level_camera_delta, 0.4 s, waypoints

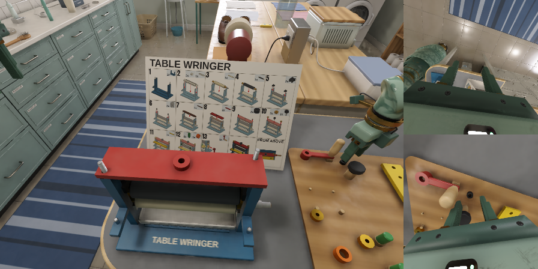R 435 442 356, 0 100 -1, 92 0 40, 42. L -414 212 368, -1 100 0, 7 0 100, 54. Base. Head 7 45. Camera 498, 0 71 70, 100 0 0

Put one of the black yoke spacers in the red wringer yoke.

R497534503500500500499 B500500500 E500500
